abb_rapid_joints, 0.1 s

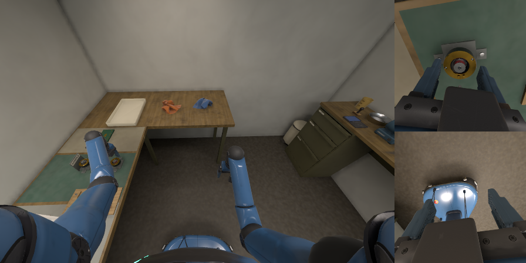R joints -6 7 108 0 -115 6, 462 -173 62, 0 0 -100, 0 -100 0, 94. L joints 35 40 56 0 -96 -141, 556 550 59, 0 0 -100, -96 28 0, 65. Torso joints 736. Base. Camera 110 1 803, 69 1 -72, 1 -100 0
T_ROB_R: MoveAbsJ [-6.3,7.0,108.0,0.0,-114.9,6.3], vmax, fine, tool0;
T_ROB_R: g_MoveTo 94.0;
T_ROB_L: MoveAbsJ [35.0,39.7,56.4,0.0,-95.8,-141.1], vmax, fine, tool0;
T_ROB_L: g_MoveTo 64.7;
Set_torso [736.3];
Set_base [0.0,0.0,0.0];

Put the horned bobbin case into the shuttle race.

T_ROB_R: MoveAbsJ [-6.3,6.9,108.1,0.0,-115.0,6.3], vmax, fine, tool0;
T_ROB_L: MoveAbsJ [35.0,39.0,62.4,-0.2,-100.4,-139.1], vmax, fine, tool0;
T_ROB_L: g_MoveTo 39.7;
